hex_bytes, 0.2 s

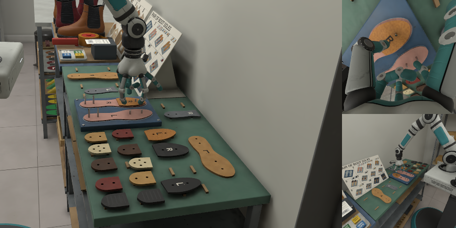R -99 571 1354, 0 100 0, 21 0 -98, 79, tips 0 -47 147, 112 -36 129, 28 39 147, -27 38 147, 20 7 94. Base. Camera 641, 3 42 91, 100 -8 0

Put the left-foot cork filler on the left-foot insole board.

80E8377A98008008007CA8007EB80180080080080D80F7FF7F680F80162B765A0F800800800
